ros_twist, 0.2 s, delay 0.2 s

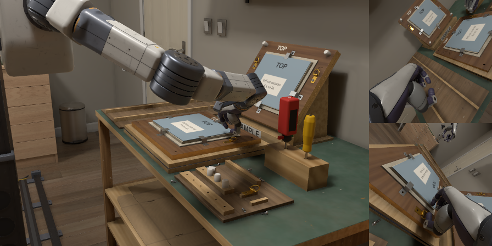R 586 -206 83, 24 18 -95, -3 98 17, 10, tips 17 29 107, 18 64 107, 6 44 74, -10 40 65, -21 39 59. L 451 321 203, 0 0 -100, -90 43 0, 5, tips 18 -33 106, 18 -61 108, 6 -43 74, -10 -40 66, -22 -39 60. Base. Camera -100 -1201 493, 44 85 -30, 89 -46 0

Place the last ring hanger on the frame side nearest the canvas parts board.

right_twist: {linear: {x: 0.000, y: 0.000, z: 0.000}, angular: {x: 0.00, y: 0.00, z: 0.00}}
right_gripper: {position: 0.010}
right_thumb: {thumb_x: 0.000, thumb_y: 0.000, thumb_z: 0.000}
right_index: {index_x: 0.000, index_y: 0.000, index_z: 0.000}
right_middle: {middle_x: 0.000, middle_y: 0.000, middle_z: 0.000}
right_ring: {ring_x: 0.000, ring_y: 0.000, ring_z: 0.000}
right_little: {little_x: 0.000, little_y: 0.000, little_z: 0.000}
left_twist: {linear: {x: 0.000, y: 0.000, z: 0.000}, angular: {x: 0.00, y: 0.00, z: 0.00}}
left_gripper: {position: 0.005}
left_thumb: {thumb_x: 0.000, thumb_y: 0.000, thumb_z: 0.000}
left_index: {index_x: 0.000, index_y: 0.000, index_z: 0.000}
left_middle: {middle_x: 0.000, middle_y: 0.000, middle_z: 0.000}
left_ring: {ring_x: 0.000, ring_y: 0.000, ring_z: 0.000}
left_little: {little_x: 0.000, little_y: 0.000, little_z: 0.000}
cmd_vel: {linear: {x: 0.000, y: 0.000}, angular: {z: 0.00}}
